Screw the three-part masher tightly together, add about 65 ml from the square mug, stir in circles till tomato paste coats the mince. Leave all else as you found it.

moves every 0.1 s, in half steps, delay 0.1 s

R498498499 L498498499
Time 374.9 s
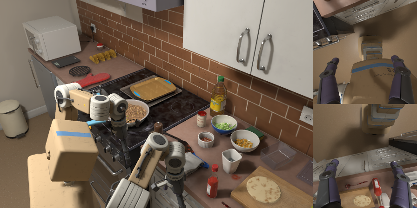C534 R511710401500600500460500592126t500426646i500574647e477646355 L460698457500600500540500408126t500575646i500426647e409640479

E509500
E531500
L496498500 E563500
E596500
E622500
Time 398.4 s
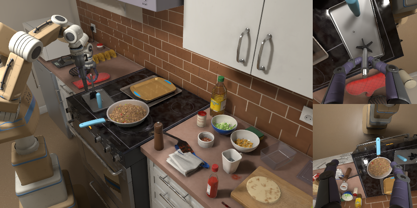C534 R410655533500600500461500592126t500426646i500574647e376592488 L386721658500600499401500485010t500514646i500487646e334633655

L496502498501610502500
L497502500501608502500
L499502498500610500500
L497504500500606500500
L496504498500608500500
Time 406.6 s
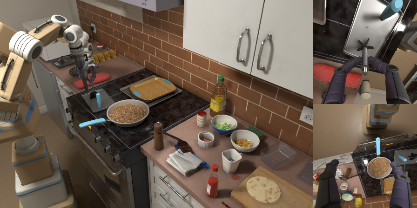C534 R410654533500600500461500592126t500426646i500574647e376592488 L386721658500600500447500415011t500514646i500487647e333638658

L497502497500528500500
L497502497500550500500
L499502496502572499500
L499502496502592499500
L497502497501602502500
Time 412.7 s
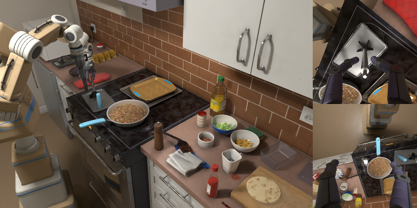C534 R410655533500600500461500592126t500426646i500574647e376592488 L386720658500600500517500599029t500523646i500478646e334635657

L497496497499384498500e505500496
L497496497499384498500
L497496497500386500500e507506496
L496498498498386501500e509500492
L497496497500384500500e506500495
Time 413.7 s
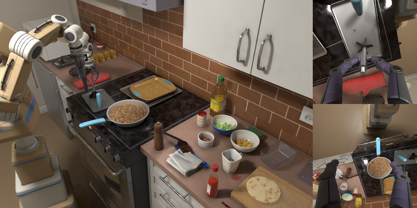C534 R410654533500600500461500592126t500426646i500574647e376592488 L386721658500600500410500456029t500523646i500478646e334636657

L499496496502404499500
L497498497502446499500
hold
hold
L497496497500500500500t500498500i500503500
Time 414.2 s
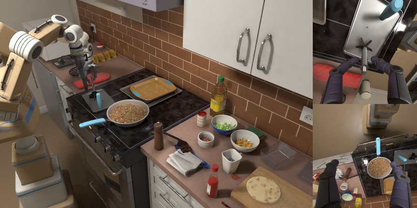C534 R410654533500600500461500592126t500426646i500574647e376592488 L386721658500600500447500415029t500523646i500478646e334637658

L499496498t500496500i500504500
L502496499i500504500
Lt500496500i500504500
Lt500496500i500504500
Li500504500
Lt500496500i500504500
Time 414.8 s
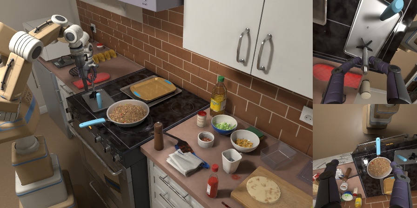C534 R410655533500600500461500592126t500426646i500574647e376592488 L386720659500600500447500415017t500517646i500483646e334637657

Lt500496500i500505500
Lt500501500i500505500
L499500498500510500500t500497499i500506498
L499504498500526500500t500492496i500512494
L497504497500548500500t500486494i500517491
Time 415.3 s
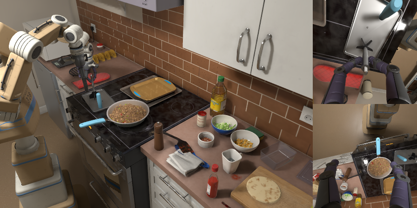C534 R410654533500600500461500592126t500426646i500574647e376592488 L386721659500600500442500418011t500516646i500488646e334637657

L497502497500566500500
L497502497500586500500
L496502495500600500500
L496502495500606500500i500517493
L497504497500608500500
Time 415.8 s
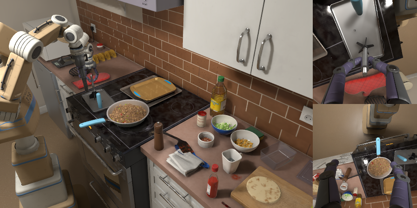C534 R410655533500600500461500592126t500426646i500574647e376592488 L386721659500600500402500479010t500514645i500487645e334635657

L496504498500608500500
L495502497501608502500
L495504497501608502500
L495504497500608500500
L493504498500606500500
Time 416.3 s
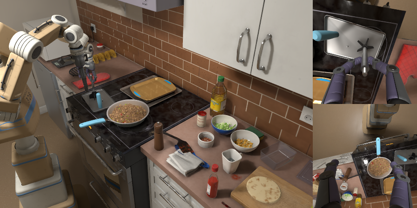C534 R410655533500600500461500592126t500426646i500574647e376592488 L387721658500600500431500572010t500513645i500487645e334632655

L493504498501608502500
L494504500501608502500
L494504500501608502500
L494504500500608500500
L496504501500608500500
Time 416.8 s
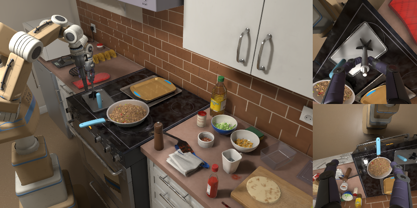C534 R410655532500600500461500592126t500426646i500574647e376592488 L386721658500600500524500597009t500513645i500487645e335628652

L496504501500610500500
L497504500500608500500
L497504500502608499500
L497504500502608499500
L497504500500608500500
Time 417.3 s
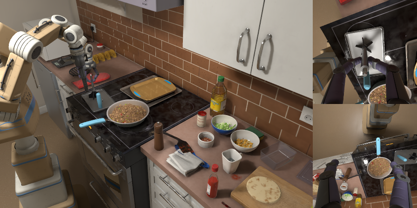C534 R410655532500600500461500592126t500426646i500574647e376592488 L386721658500600500595500531009t500513645i500487645e335625650

L497504500500608500500
L497502500500608500500
L500504500502608499500
L500504500502610499500
L499504498500608500500
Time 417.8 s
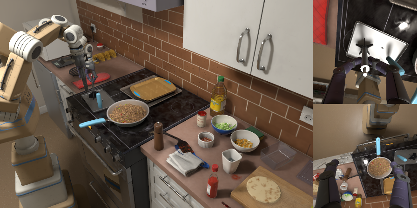C534 R410655533500600500461500592126t500426646i500574647e376592488 L386721659500600500576500435009t500513645i500487645e335625650

L499504498500608500500
L497502497500606500500
L497502497500606500500
L497502497500606500500
L496502495500574500500
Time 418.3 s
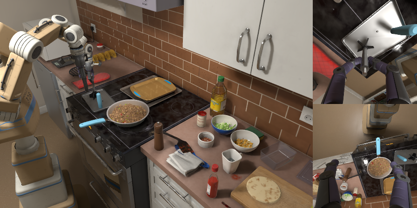C534 R410655533500600500461500592126t500426646i500574647e376592488 L386721659500600500486500401009t500513645i500487645e335625650

hold
L497502497500506500500
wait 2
L497498497
hold
L499498498
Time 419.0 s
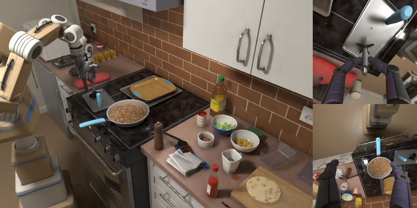C534 R410655533500600500461500592126t500426646i500574647e376592488 L386721659500600500464500407010t500514645i500487646e335625650

hold
Lt500489496i500516493
L497500497t500495498i500508497
L496502495500498500500t500501500i500499500
L496504495500490500500t500502500i500498500
L497502497500480500500t500504500i500496500e504522510
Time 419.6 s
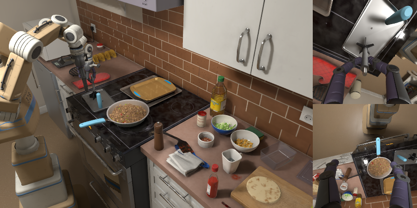C534 R410654533500600500461500592126t500426646i500574647e376592488 L386721659500600500464500407011t500514645i500486646e335625650

L499498498500462500500t500507500i500493500e502532517
L496496498500440500500t500506501i500493501
L497494497500416500500e502528511
L497492497500398500500t500502501
L496494498500388500500
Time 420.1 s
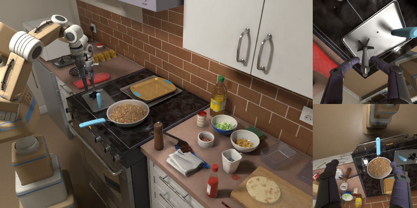C534 R410654533500600500461500592126t500426646i500574647e376592488 L386722659500600500511500401027t500522646i500479646e334631654

L497492497500384500500
L499492496500386500500
L497494497500384500500e507510496
L497496497500384500500
L497496497500384500500e506502495
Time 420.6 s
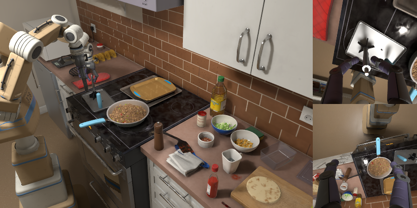C534 R410655533500600500461500592126t500426646i500574647e376592488 L386721659500600500593500462028t500523646i500478647e334635656

L497496497500384500500
L497496497500386500500e506500495
L497498497500386500500e505496493
L497496497500384500500
L497498497500384500500e506504495
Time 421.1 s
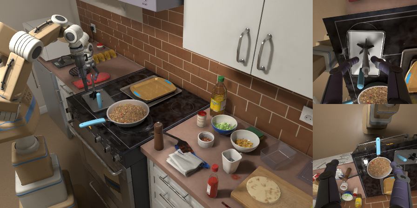C534 R410655533500600500461500592126t500426646i500574647e376592488 L386720659500600500576500565028t500523646i500478647e334635656

L496498498500386500500
L497496497500386500500e506500495
L497498497500386500500e505496493
L497496497500384500500
L497496497500386500500e505504496
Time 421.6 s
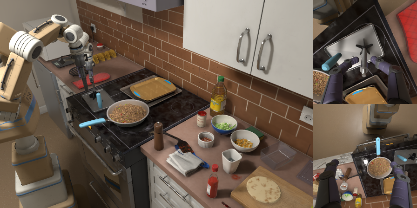C534 R410654533500600500461500592126t500426646i500574647e376592488 L386720659500600500476500597028t500523646i500478647e334635656

L497498497500382500500e503496495
L497496497500384500500
L497496497500386500500e502504499
L496498498500384500500e503502497
L497498497500386500500e506502495
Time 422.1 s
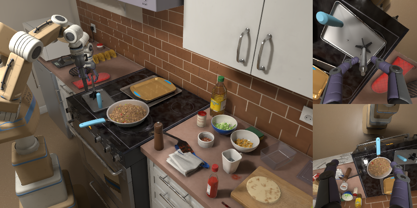C534 R410654533500600500461500592126t500426646i500574647e376592488 L386720659500600500403500523028t500523646i500478647e334635656

L497498497500384500500e506502495
L497496497500384500500
L497496497500386500500e501512502
L497498497502416499500
L497498497502464499500
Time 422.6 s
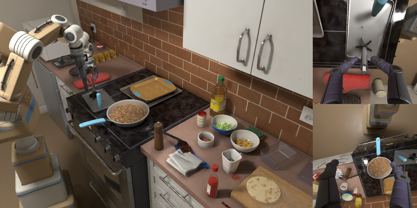C534 R410655533500600500461500592126t500426646i500574647e376592488 L386720659500600500435500424028t500523646i500478647e334636657

L497496497500490500500
L497496497
hold
Lt500498500i500501500
Lt500495500i500505500
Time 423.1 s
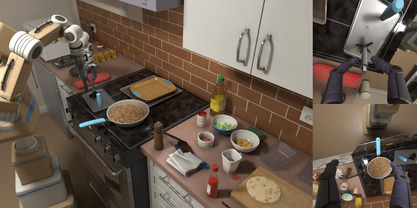C534 R410655533500600500461500592126t500426646i500574647e376592488 L386720659500600500448500415028t500523646i500478647e334637657

L499496498t500495500
Lt500495500i500505500
Lt500495500i500505500
Lt500495500i500505500
Lt500495500i500505500
